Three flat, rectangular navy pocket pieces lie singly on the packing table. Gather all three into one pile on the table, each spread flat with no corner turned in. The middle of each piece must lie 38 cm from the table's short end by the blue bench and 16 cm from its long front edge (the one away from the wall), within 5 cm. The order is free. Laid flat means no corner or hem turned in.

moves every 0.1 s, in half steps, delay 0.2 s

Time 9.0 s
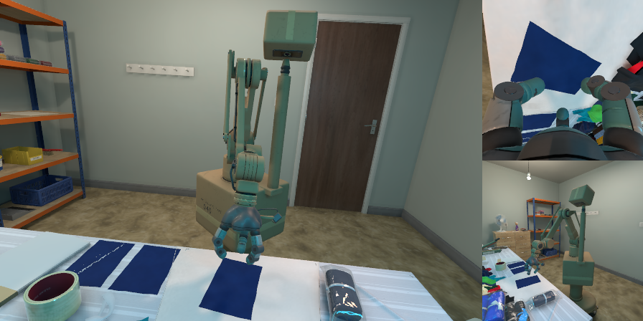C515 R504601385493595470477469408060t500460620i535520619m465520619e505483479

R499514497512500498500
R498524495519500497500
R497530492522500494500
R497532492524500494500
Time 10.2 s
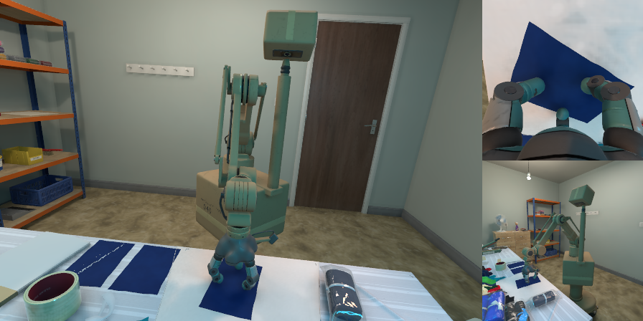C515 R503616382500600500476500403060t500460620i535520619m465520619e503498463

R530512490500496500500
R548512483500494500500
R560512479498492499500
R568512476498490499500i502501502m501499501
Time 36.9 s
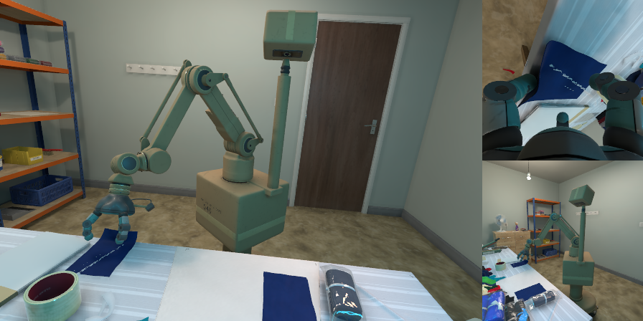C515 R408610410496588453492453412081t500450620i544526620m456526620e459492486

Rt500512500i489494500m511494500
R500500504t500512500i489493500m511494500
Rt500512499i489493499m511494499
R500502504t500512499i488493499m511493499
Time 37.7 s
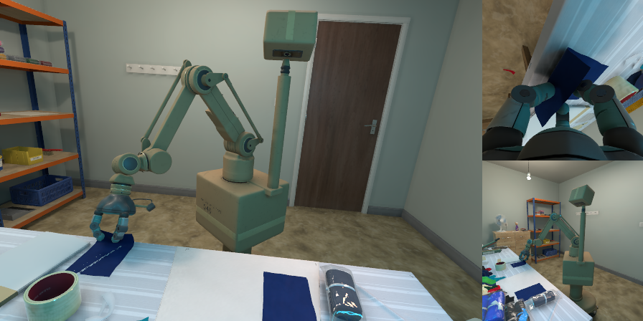C515 R408611411496588453492453412028t500477619i522513621m478513621e459492487

Rt500504498i491495495m509495495
Rt500507496i486492493m514492493
Rt500510493i483490489m517490489
Rt500513490i479488482m521488482
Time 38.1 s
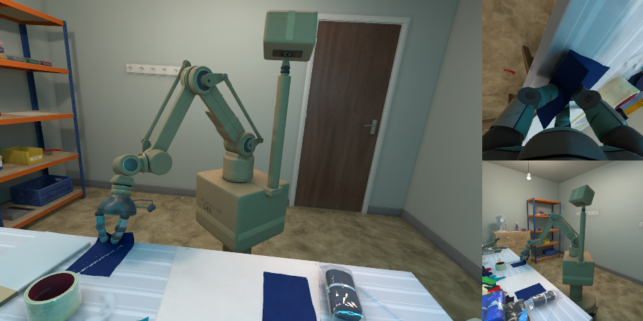C515 R409612412496588453492453412015t500482619i515509622m485509622e458492486

R500496500t500515489i477487475m523487475
R500482496t500518489
R499462487
R500442478503500499500
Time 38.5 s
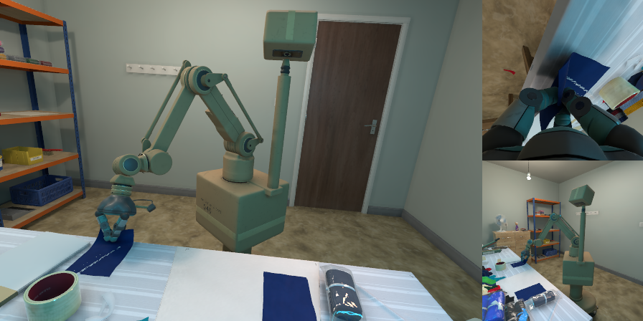C515 R409612412496588453492453412000t500487616i507504618m493504618e458492486

R499426471504500500500t500517487i478487475m523487475
R499412465509500499500t500518486m523487474
R499402461511500500500
R497402460511500500500
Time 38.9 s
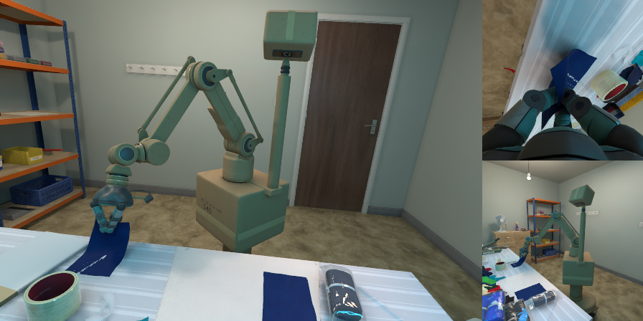C515 R408600408496589455492455411000t500488618i507504618m492504619e463487490

R498410462509500499500
R499430471506500500500
R499454480504500501500
R500476489
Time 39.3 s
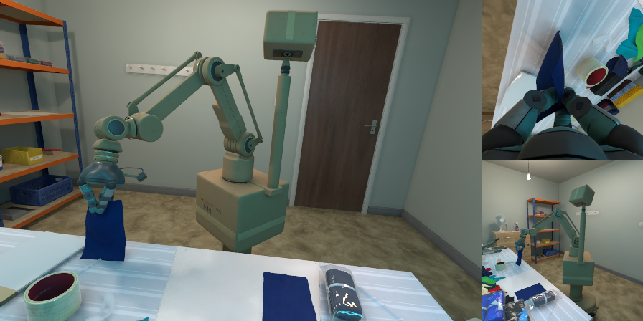C515 R407580399497593463492462408000t500488618i507504618m492504619e469482492

R499492497500500500500
hold
hold
hold
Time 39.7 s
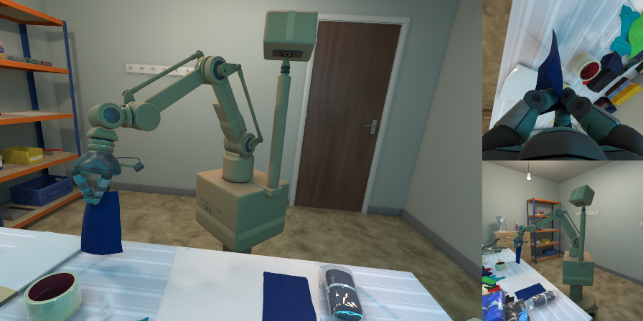C515 R407574397497593464492464407000t500488618i507504618m492504619e471482492

hold
hold
R503500499
R516500491
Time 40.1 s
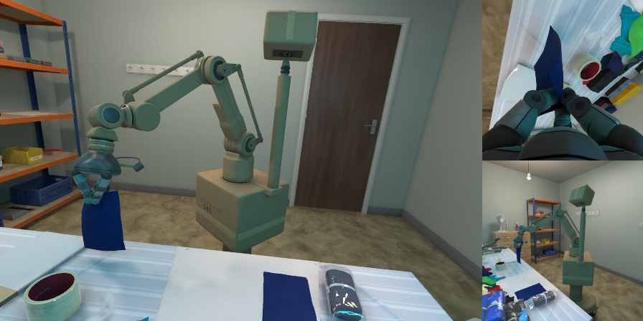C515 R407574397497593464492464407000t500488618i507504618m492504619e471482493

R535498482
R561498471
R580500461
R591500455
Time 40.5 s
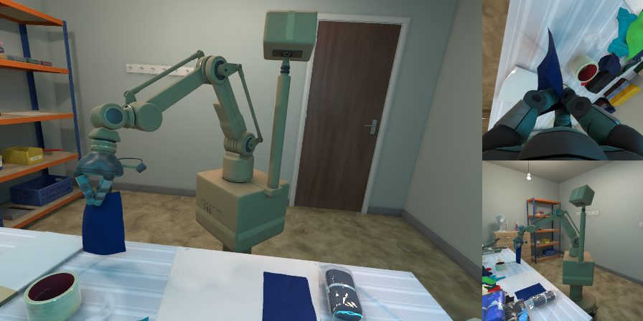C515 R411574395497593464492464407000t500488618i507504618m492504619e472481492

R597500453498500499500
R598498453
R598498453
R597500453
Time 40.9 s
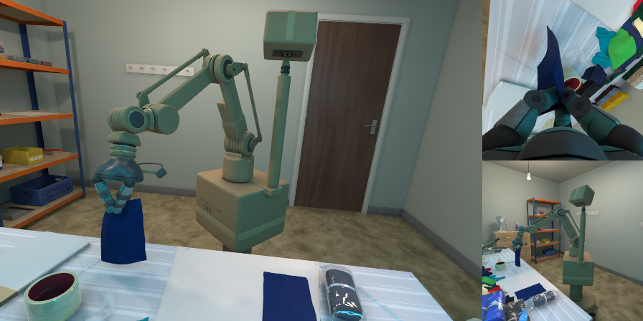C515 R429574385497593464492464407000t500488618i507504618m492504619e479480490

R597500451
R595498452
R597498453498500499500i477487475
R597500453
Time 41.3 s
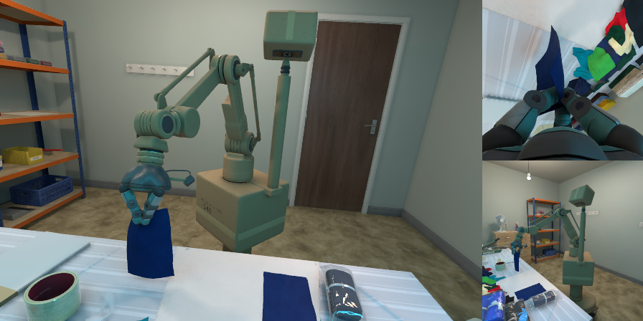C515 R450574375497593464492464407000t500488618i507504618m492504619e485481486

R597500451
R597498453498498499500
R597498453
R597498453
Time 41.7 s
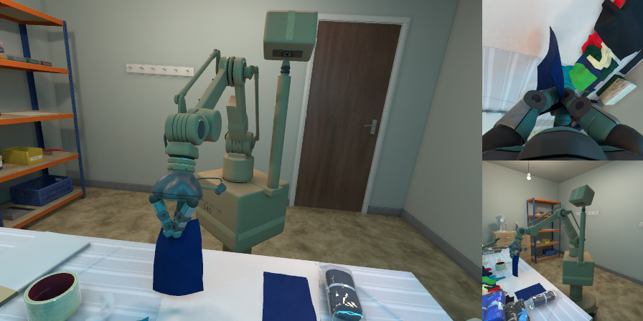C515 R471574364497593463492463407000t500488618i507504618m492504619e492483480

R595500452
R597500453498500499500
R597500453
R597500453
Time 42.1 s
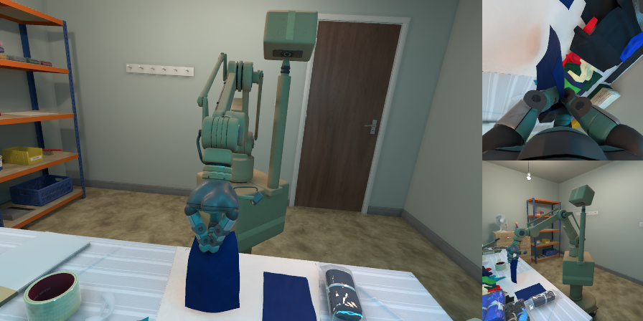C515 R491574353497593463492463408000t500488618i507504618m492504619e499487474

R597500453
R596498454
R595500456498500499500
R591514472
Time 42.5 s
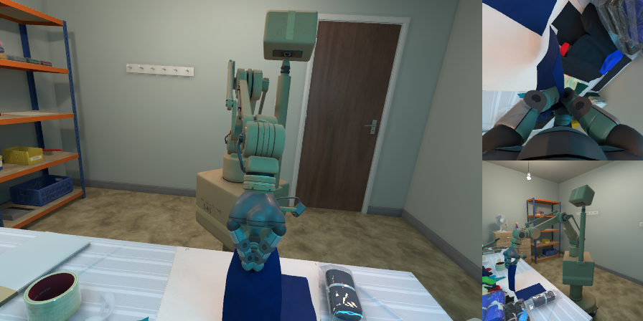C515 R512574342497593462492462408000t500488618i507504618m492504619e507494466

R585528493
R558542528
R530552555
R509554568
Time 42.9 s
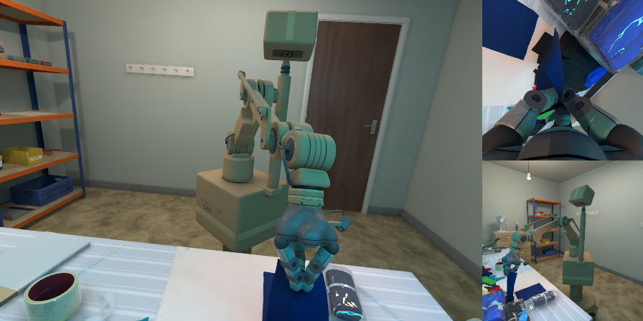C515 R531577336497592462492462408000t500488618i507504618m492504619e515502461

R502554570
R498554570
R497554572
R500554571
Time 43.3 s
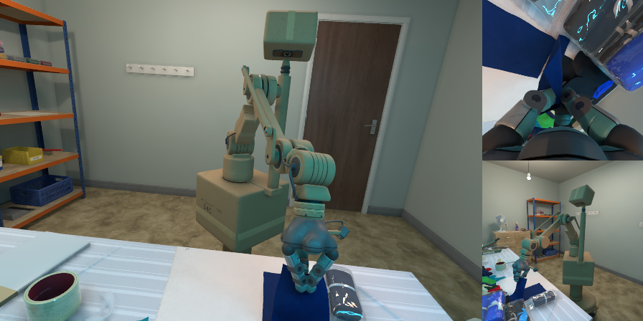C515 R536589349497592461492461408000t500488618i507504618m492504619e517497465

R500554571504500500500
R500554569
R500552565
R500544554
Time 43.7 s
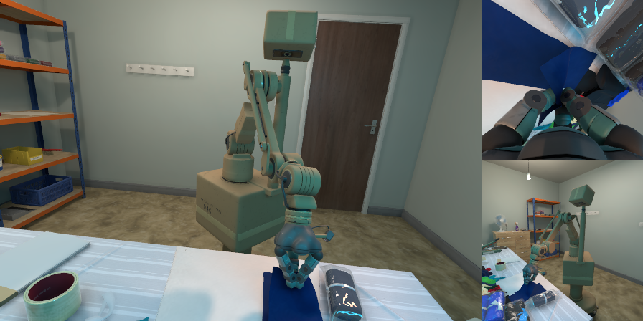C515 R535601364497592461492461408000t500488618i507504618m492504619e517493469

R501536541
R500532532
R501526524
R501514513
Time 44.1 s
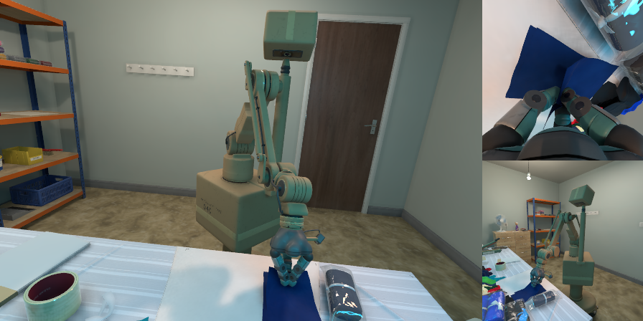C515 R536611376497593462492462408000t500488618i507504618m492504619e518493469

R500504504
hold
hold
hold
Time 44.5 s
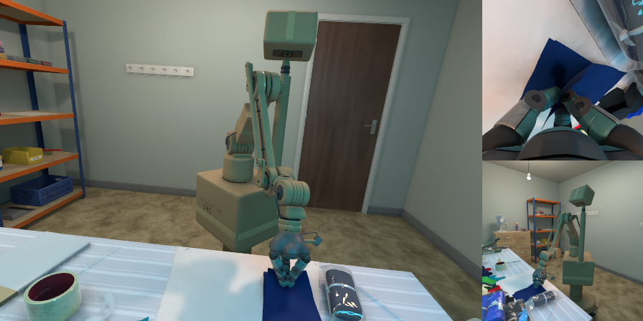C515 R536615379497593463492462408000t500488618i507504618m492504619e519494469

R500496504t500515488i480489479m521488478
R501492509t500503495i492495491m509495490
R502490516506500500500t500489501i510506500m491505500
R502492522513500501500t500485502i517510502m484509501
R502496527518500499500t500484502i516509500m481511501
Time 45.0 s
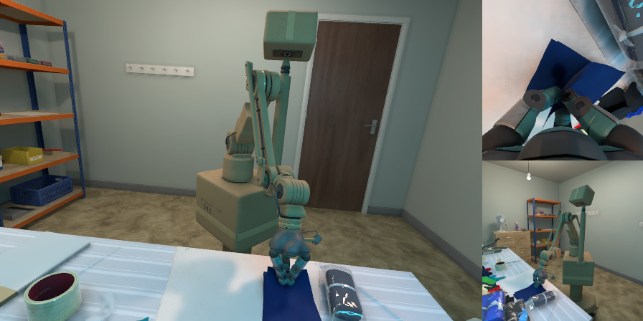C515 R536614380497593463492463407000t500487617i507504619m492505619e519493469

R501498529520500497500i514508501m486508501
R500496528522500498500t500496500i508504501m493504501
R498490527522500498500
R489474528520500499500
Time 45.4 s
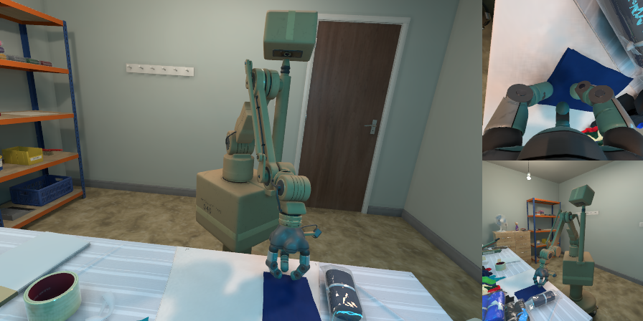C515 R537613386498597476492476403032t500472619i522512618m477513619e519492471

R477456530515500500500t500498500i503502500m497502500
R459434531511500500500t500494500i506503500m494503500
R445418530509500499500t500491500i508505500m492505500
R441412530507500499500t500489500i510506500m490506500
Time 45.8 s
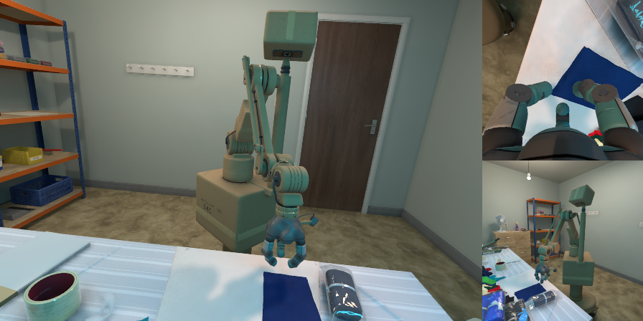C515 R533606392499599489492488401037t500471619i525514619m475514619e516489474

R441412530506500500500t500488500i511506500m489506500
R441414530506500500500t500488500i511507500m489507500
R446420528504500500500t500488500i511507500m488507500
R459440520503500499500t500488500i512507500m488507500
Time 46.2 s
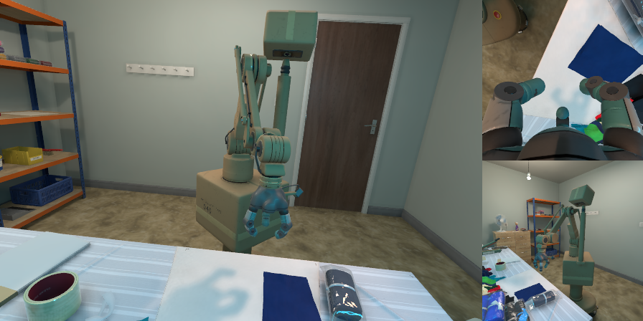C515 R521587399500600494492494401060t500459619i535520619m465520619e509478487

R473460513502500501500t500491500
R485480505
hold
hold
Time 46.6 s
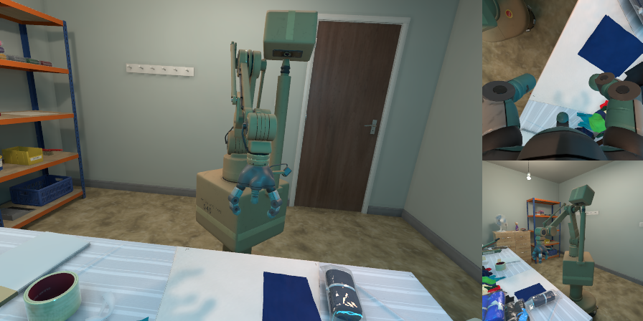C515 R513576403500600496492496400086t500446619i546527619m454527620e505473498

hold
hold
hold
hold
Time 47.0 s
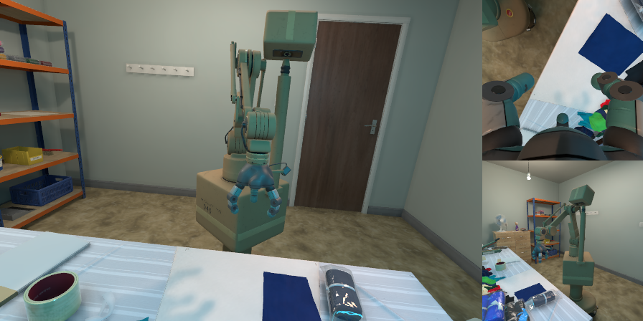C515 R513576403500600496492496400090t500445619i548528619m452528619e505473498

hold
hold
hold
hold
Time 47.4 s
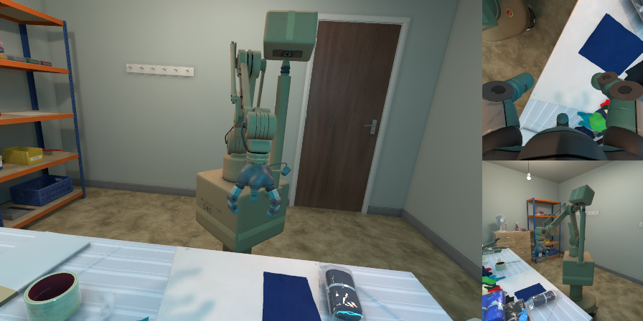C515 R513576403500600496492496400090t500445619i548528619m452528619e505473498

done
